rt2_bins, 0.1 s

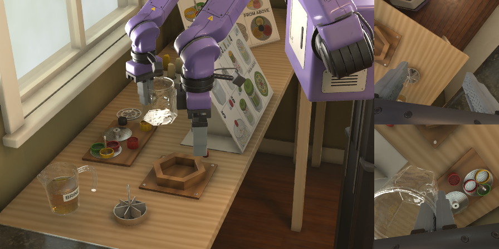R 539 -74 158, 1 0 -100, 80 60 0, 8. L 411 357 271, 0 0 -100, 0 100 0, 94. Base. Camera 466 1516 944, -2 -88 -48, -100 4 -3

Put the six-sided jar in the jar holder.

0 123 145 128 129 127 113 255 128 128 128 128 128 128 0 128 128 128
